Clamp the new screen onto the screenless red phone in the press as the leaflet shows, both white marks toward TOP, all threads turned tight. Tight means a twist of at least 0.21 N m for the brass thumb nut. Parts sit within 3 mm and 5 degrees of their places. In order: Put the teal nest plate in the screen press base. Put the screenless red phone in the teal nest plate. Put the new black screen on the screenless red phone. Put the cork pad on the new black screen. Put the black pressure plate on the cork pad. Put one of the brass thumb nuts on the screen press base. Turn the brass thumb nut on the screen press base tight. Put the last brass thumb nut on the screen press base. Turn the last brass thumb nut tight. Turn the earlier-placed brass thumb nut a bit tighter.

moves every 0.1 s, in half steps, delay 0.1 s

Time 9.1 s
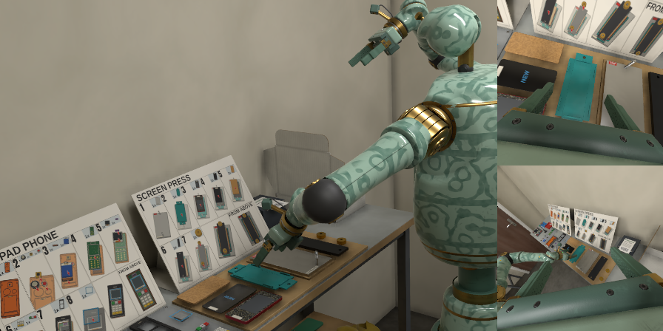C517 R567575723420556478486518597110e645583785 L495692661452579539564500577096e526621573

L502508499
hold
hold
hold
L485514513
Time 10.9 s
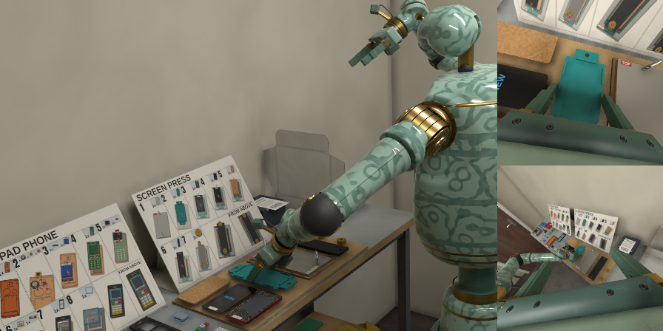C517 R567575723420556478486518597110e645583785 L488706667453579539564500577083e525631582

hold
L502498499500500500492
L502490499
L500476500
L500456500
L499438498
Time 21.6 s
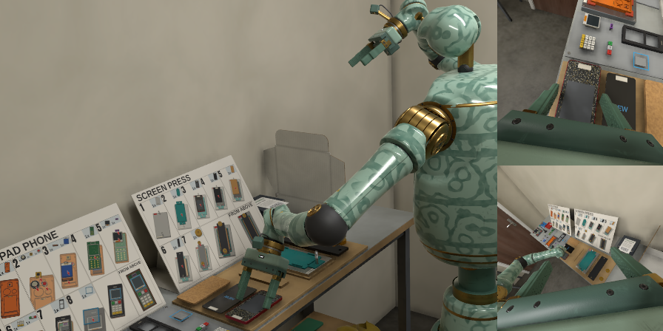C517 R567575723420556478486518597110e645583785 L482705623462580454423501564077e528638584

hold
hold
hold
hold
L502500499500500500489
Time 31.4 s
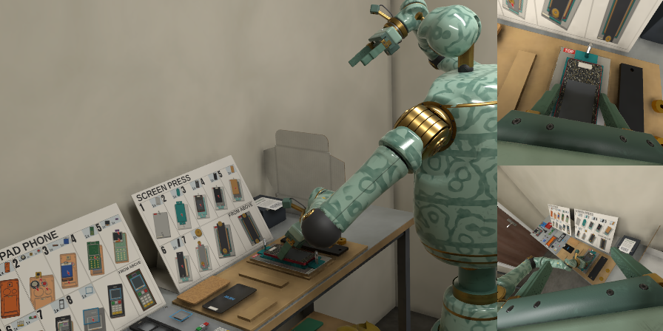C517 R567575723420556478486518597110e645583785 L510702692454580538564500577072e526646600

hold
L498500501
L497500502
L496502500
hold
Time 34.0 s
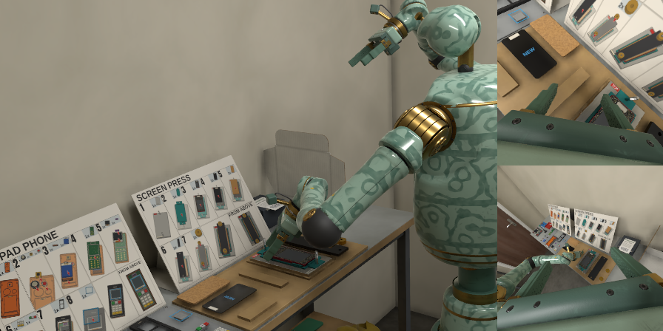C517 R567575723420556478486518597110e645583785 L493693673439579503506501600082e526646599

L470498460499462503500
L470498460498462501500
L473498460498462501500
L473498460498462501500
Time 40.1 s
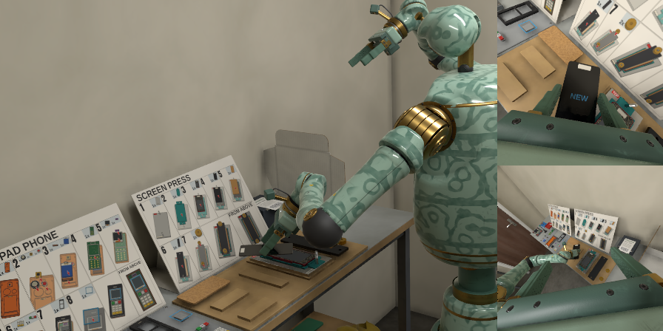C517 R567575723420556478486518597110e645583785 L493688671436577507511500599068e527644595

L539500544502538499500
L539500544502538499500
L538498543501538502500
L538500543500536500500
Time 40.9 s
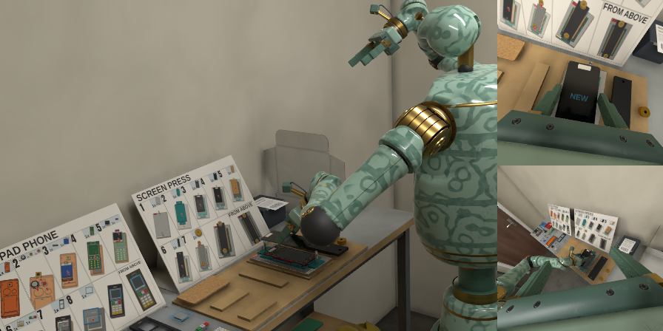C517 R567575723420556478486518597110e645583785 L509690690449577539561500580068e526644597

L504544502500502500500
L502532499
L502516499
hold
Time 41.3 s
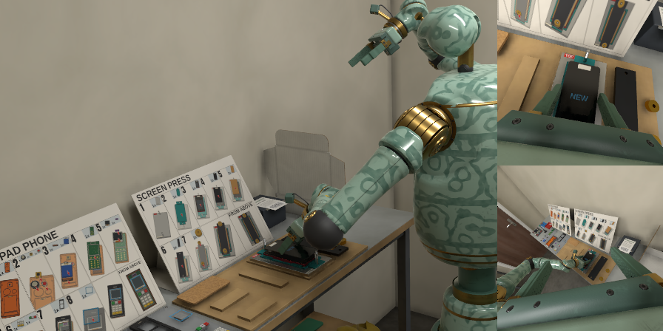C517 R567575723420556478486518597110e645583785 L510698691451577541564500577068e527647598

hold
hold
L498500501500502500500
L495504503
L495506503
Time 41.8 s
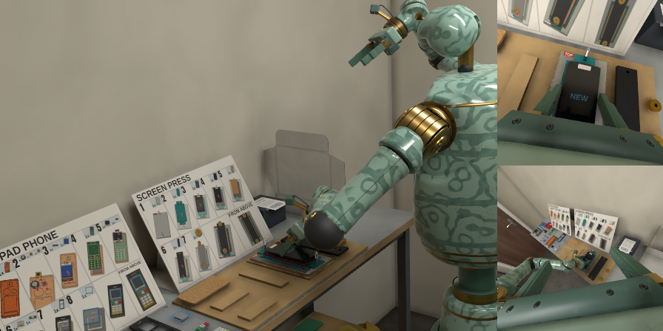C517 R567575723420556478486518597110e645583785 L510699691451577541564500577068e527647598

L497506502
L498506501501500502500
L500506500
hold
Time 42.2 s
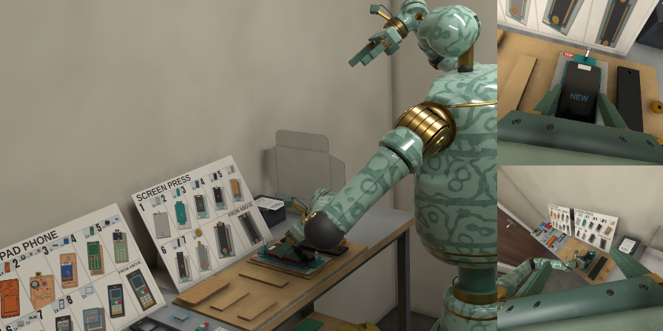C517 R567575723420556478486518597110e645583785 L509701692451576542564500577068e528647598

hold
hold
L500500500500500500511
L500498500
hold
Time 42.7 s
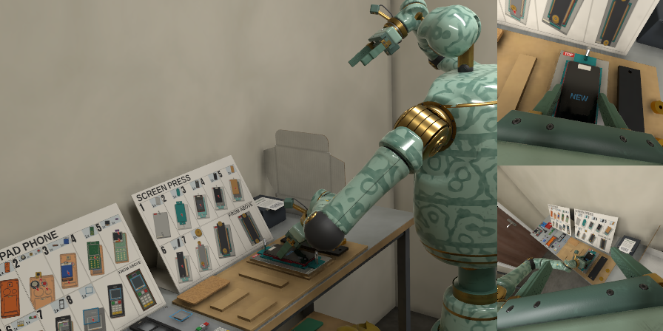C517 R567575723420556478486518597110e645583785 L509701692451576542564500577079e528647598

hold
L499488498
L499468498
L490458494500492500500
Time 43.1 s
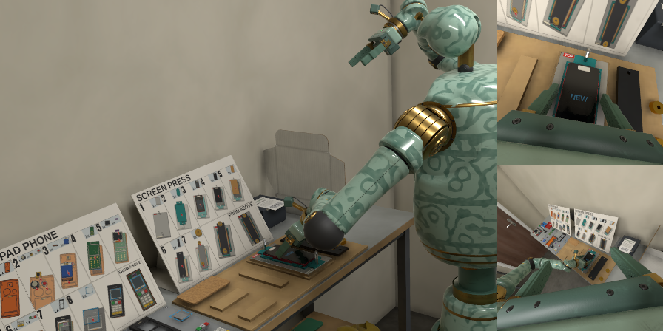C517 R567575723420556478486518597110e645583785 L509699692451576541564500577079e528647598

L473462485500478500500
L462474478500470500500
L455488473498464501500
L452496472499462503500
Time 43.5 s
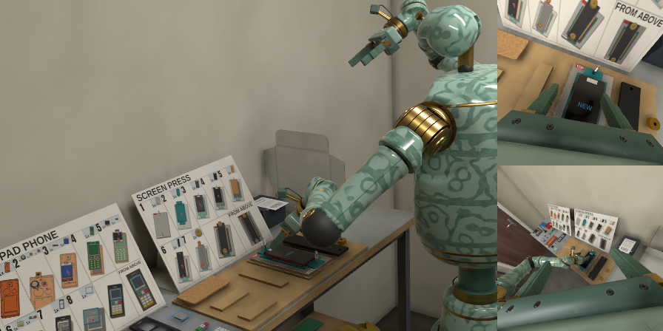C517 R567575723420556478486518597110e645583785 L502692688444576533550500586079e526645598

L454500471499462503500
L454498471501462502500
L454498471501462502500
L453498470498462501500
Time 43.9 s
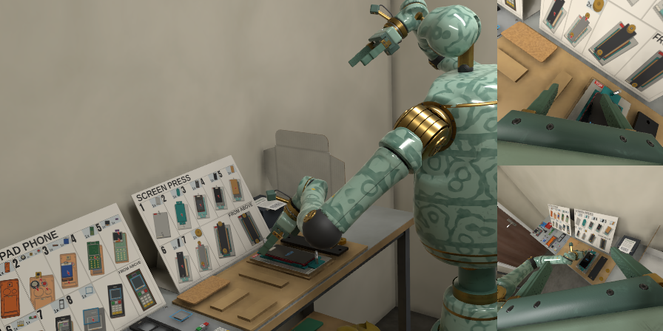C517 R567575723420556478486518597110e645583785 L492692682436576515523500597079e527647601

L454498471498462501500
L456498472499462503500
L458498471499464503500
L455496470499464503500
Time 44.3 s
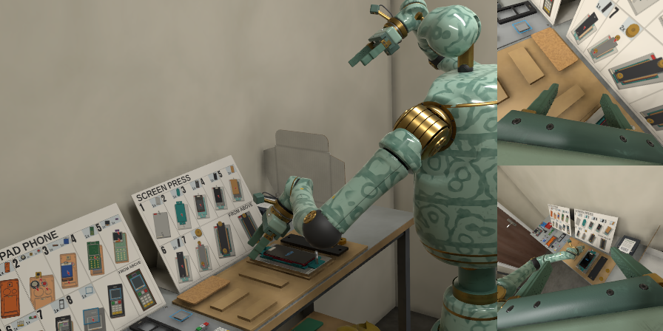C517 R567575723420556478486518597110e645583785 L481692676434575496495501600079e527649606

L455496470501462502500
L458498471501462502500
L459498473498462501500
L458498471498462501500
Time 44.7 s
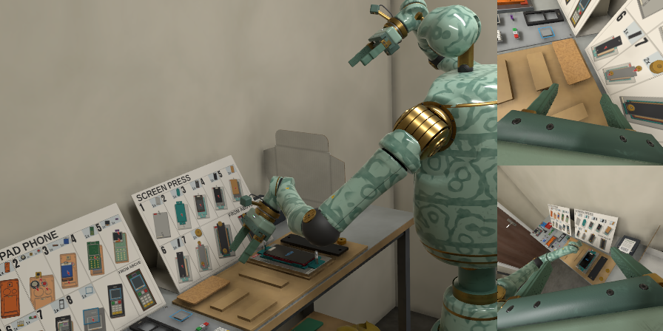C517 R567575723420556478486518597110e645583785 L471692669437574477467500594079e527650612

L458498471501464502500
L461498472501464502500
L460496475499464503500
L464498477499466503500
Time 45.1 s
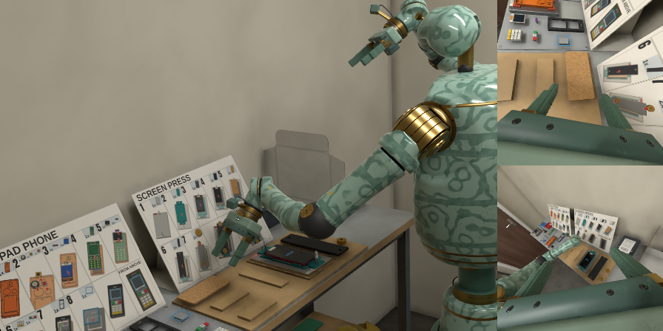C517 R567575723420556478486518597110e645583785 L462692663446574460441500581079e526650620

L469500479499470503500
L476506482501476502500
L480514486501482502500
L488514491500490500500
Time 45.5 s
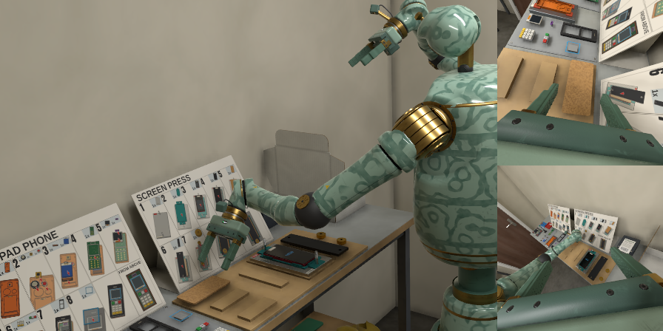C517 R567575723420556478486518597110e645583785 L455693659454573450425499567079e525646629

hold
hold
hold
hold
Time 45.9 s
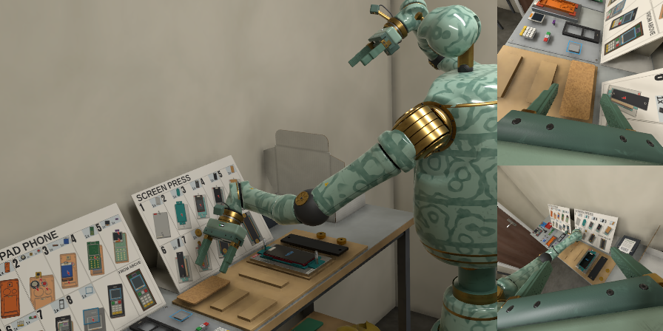C517 R567575723420556478486518597110e645583785 L454694658456573448424500564079e524645631

L487516485
L474532471
L472538468501498502500
L478538474
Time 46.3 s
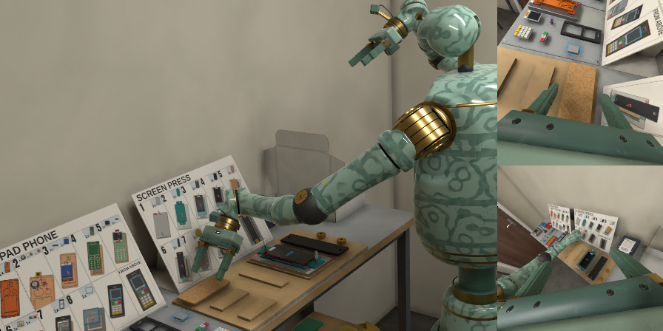C517 R567575723420556478486518597110e645583785 L451699654456573448423500564079e524644631

L488530486
L495522496500502500500
L499512498
hold
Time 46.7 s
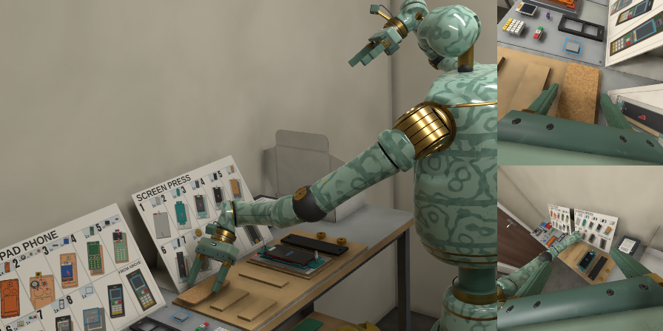C517 R567575723420556478486518597110e645583785 L448705651456573448423500564079e523644633

hold
L502500499
L502500499500500500484
hold
hold
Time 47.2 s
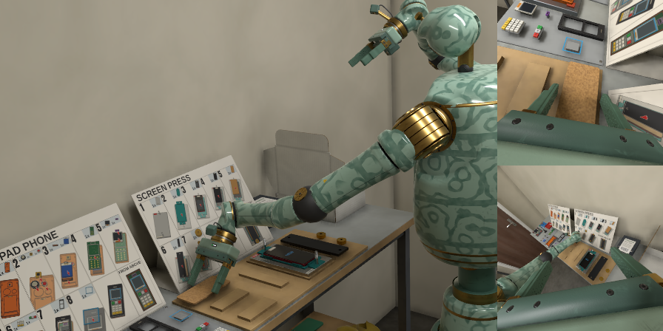C517 R567575723420556478486518597110e645583785 L448705651456573448423499564067e524644633

hold
L500498500500500500494
hold
L500496500
L502484499
L502466499
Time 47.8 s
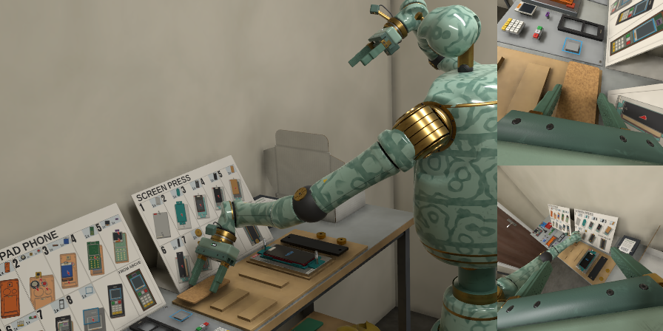C517 R567575723420556478486518597110e645583785 L448705651456573448423500564067e523644633

L503444501
L507428505500506500500e490494462
L522434515500518500500e496502449
L539450524500530500500
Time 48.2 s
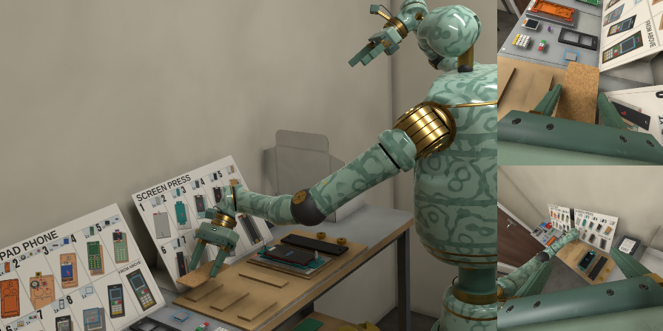C517 R567575723420556478486518597110e645583785 L450692652453573450426499567067e522643627

L546470529498534501500
L547488530497536499500
L547500530499536498500
L548502532500536500500
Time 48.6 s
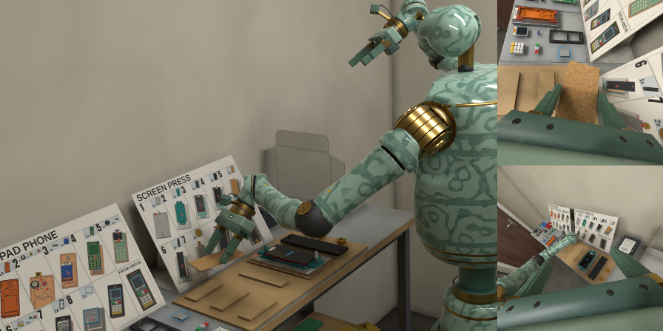C517 R567575723420556478485518597110e645583785 L460687659442573464446499584067e524647615

L548500532500538500500
L548500532500538500500
L549502534499536498500
L549502534499536498500
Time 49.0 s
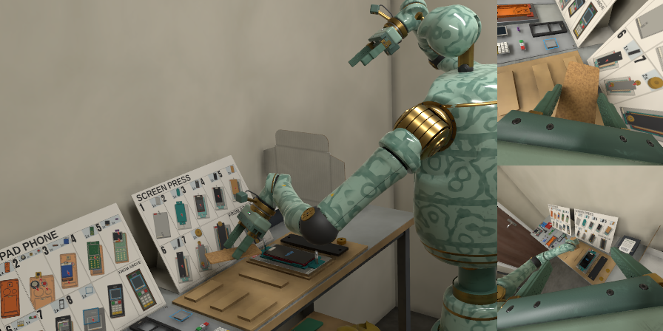C517 R567575723420556478486518597110e645583785 L470687666434573481472499596067e526648607

L549502534502538499500
L549500534502538499500
L550500531500536500500
L551500533500536500500
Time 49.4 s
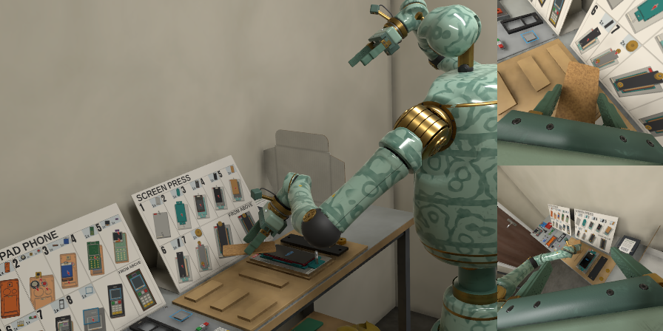C517 R567575723420556478486518597110e645583785 L481687673432573500500500600067e527647602

L551500533500538500500
L551500533500538500500
L553500532500536500500
L553500532502536499500
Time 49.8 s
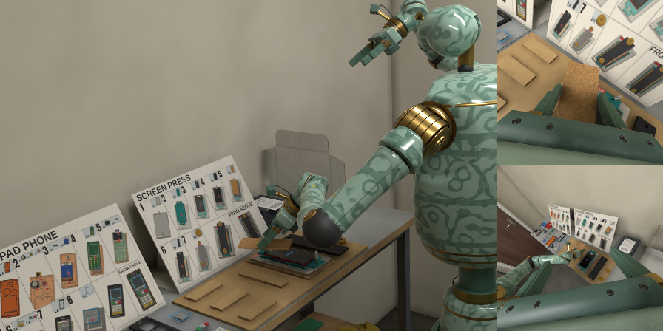C517 R567575723420556478486518597110e645583785 L493687681434573519528500596067e527646598

L554500534502538499500
L553502532500538500500
L549506529500534500500
L543512526500530500500
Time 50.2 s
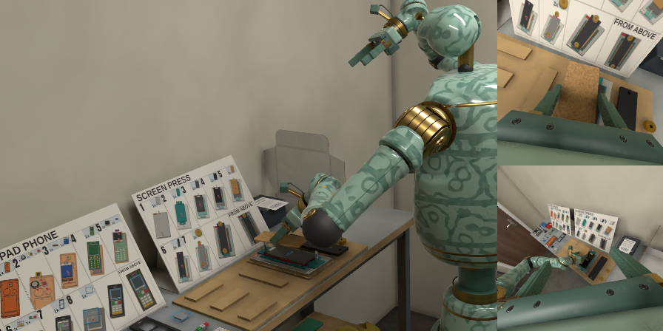C517 R567575723420556478486518597110e645583785 L505688688442573537553500585067e527645596

L529530518500520500500
L515544510502510499500
L506542503
L502530499
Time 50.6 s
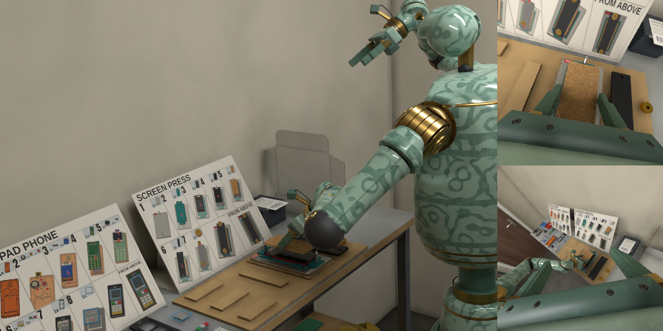C517 R567575723420556478486518597110e645583785 L510695691448573544564499577067e528646596

L502516499
hold
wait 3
L500500500
L498502501
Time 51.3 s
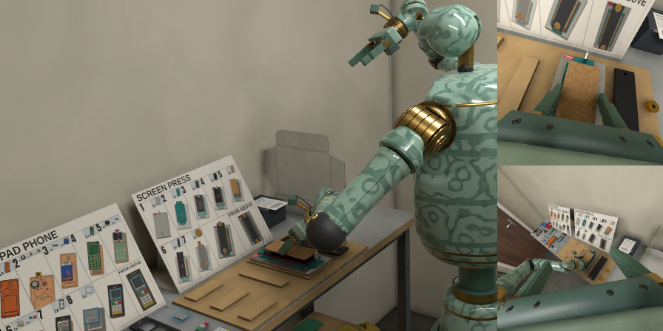C517 R567575723420556478486518597110e645583785 L510698691448573544564499577067e529647596

L497506502
L497508502
L498510501
L500510500500502500500
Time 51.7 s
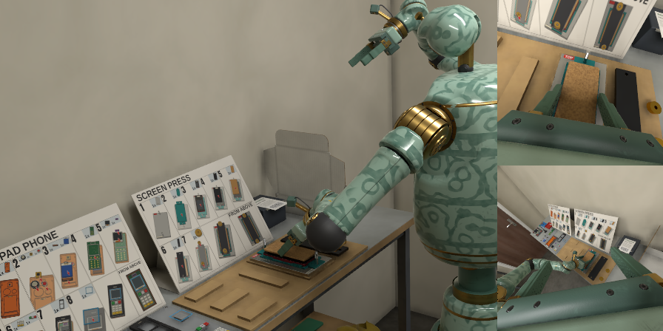C517 R567575723420556478486518597110e645583785 L509700692448573544564499577067e529648597

L500510500
L499510498
L501512497
L501514497
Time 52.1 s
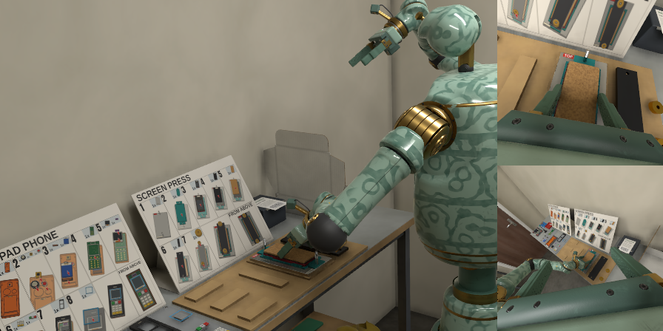C517 R567575723420556478486518597110e645583785 L509701692448572545564499577067e529648597

hold
L501510497
L501506497
L501502497
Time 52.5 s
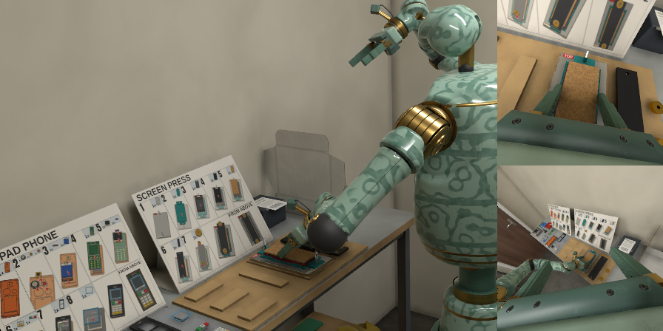C517 R567575723420556478486518597110e645583785 L509701692447572545564499577067e529648597

L499500498
hold
hold
hold
L502500499500500500511
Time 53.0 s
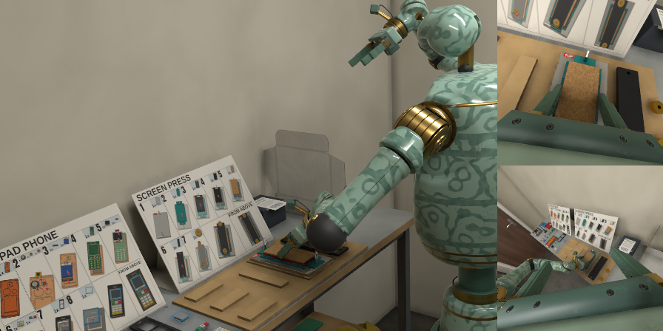C517 R567575723420556478486518597110e645583785 L509701692448573545564499577067e529648597

hold
hold
hold
L501488502
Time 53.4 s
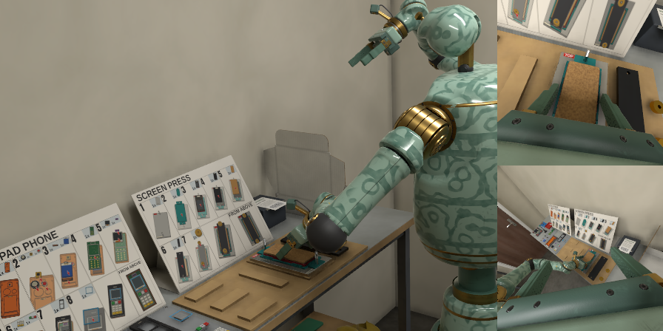C517 R567575723420556478486518597110e645583785 L509701692448573545564499577078e529648597

L501470502
L514460508497498499500
L538460522496498498500
L562470536498500497500
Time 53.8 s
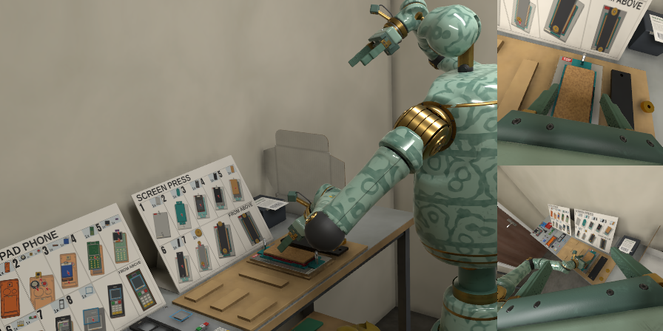C517 R567575723420556478486518597110e645583785 L512695693448574543564500577078e528647597

L577484546497500495500
L580494546495500496500
L572500544495500496500
L557506534
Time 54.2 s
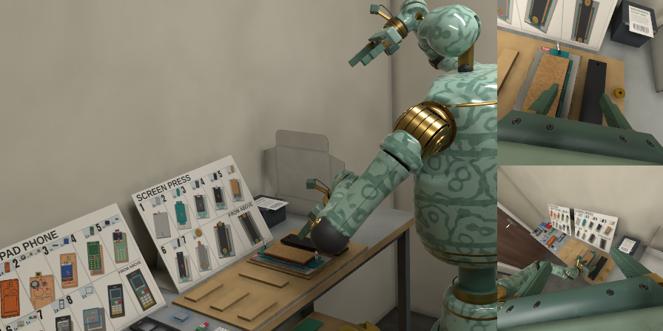C517 R567575723420556478486518597110e645583785 L528692702451576542564500577078e532655609

L542514524498500497500
L524514514
L510506506
L503502501
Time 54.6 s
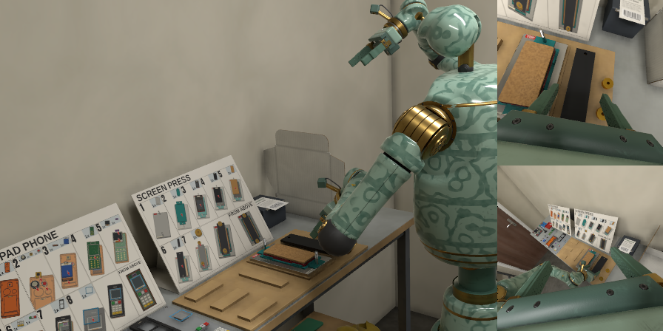C517 R567575723420556478486518597110e645583785 L535694707452578540564499577078e537660617

hold
hold
L484514512498500501488
L468532525
L467538526
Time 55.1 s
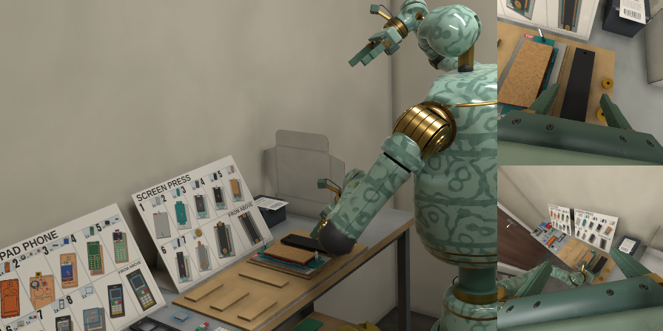C517 R567575723420556478486518597110e645583785 L534696708452578540564500577070e537660618

L474536519
L485530511
L495524503
L500514500
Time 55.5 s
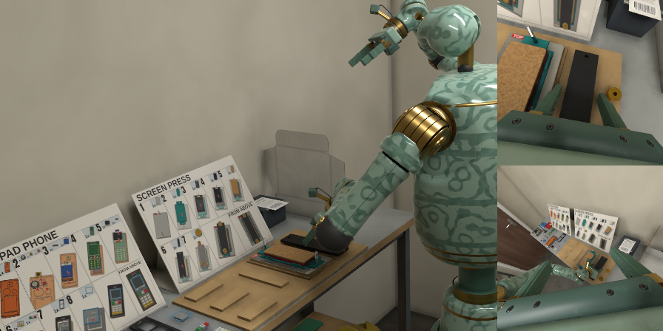C517 R567575723420556478486518597110e645583785 L528704713452578540564500577066e536659621

hold
hold
hold
L500500500500500500484
hold
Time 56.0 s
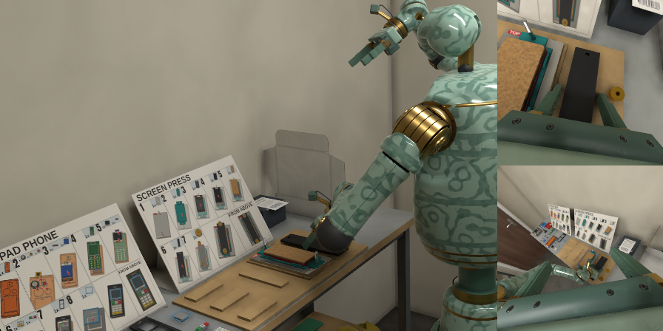C517 R567575723420556478486518597110e645583785 L528706713452578540564500577066e536659621

hold
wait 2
L500498500500500500492
L500490500
L500478500
